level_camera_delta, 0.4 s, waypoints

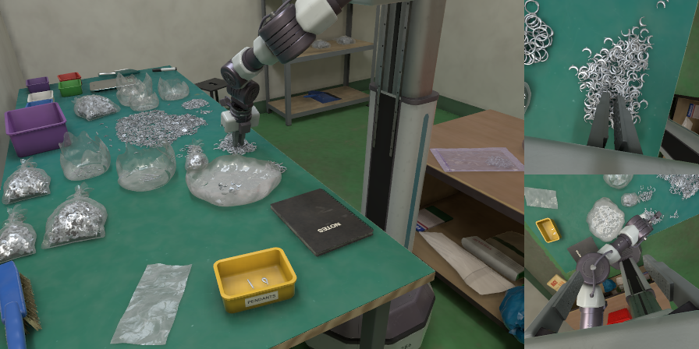R -23 24 965, 0 100 0, -27 0 96, 104. L -108 544 1179, -16 93 33, 90 0 44, 9. Camera 1303, -2 49 87, 100 5 0

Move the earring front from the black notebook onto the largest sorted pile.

R500500500500500500500 L500501500501500501515
